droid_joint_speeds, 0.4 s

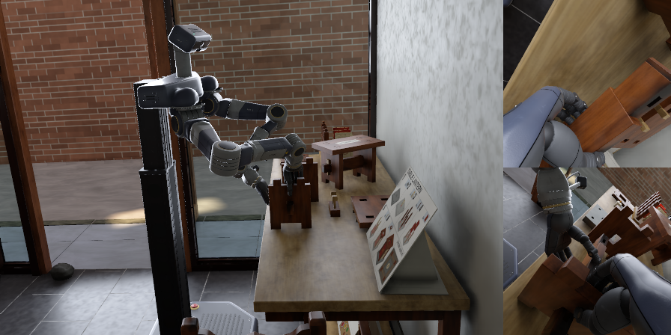R joints 51 75 -95 92 107 -65 -63, 433 -123 954, 0 0 -100, -11 99 0, 17, tips 15 29 124, 21 62 125, 4 61 125, -13 60 121, -28 59 109. L joints -4 73 -136 103 9 -83 -47, 427 -15 895, 98 -21 0, 1 1 100, 53, tips 15 -13 124, 21 -81 125, 4 -82 125, -13 -82 122, -28 -77 109. Torso joints 637. Base. Camera 506 -1901 1565, -12 95 -28, 99 10 -6

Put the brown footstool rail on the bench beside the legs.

[0.00, -0.01, -0.01, 0.00, -0.01, 0.01, -0.01, 0.76, -0.002, -0.057, 0.016, 0.001, 0.036, 0.010, -0.001, 0.021, 0.005, -0.002, 0.015, 0.003, 0.000, 0.009, 0.000, 0.00, 0.00, 0.00, 0.00, 0.00, 0.00, 0.00, 0.60, 0.000, 0.000, 0.000, 0.000, 0.000, 0.000, 0.000, 0.000, 0.000, 0.000, 0.000, 0.000, 0.000, 0.000, 0.000, 0.000, 0.000, 0.000, 0.000]
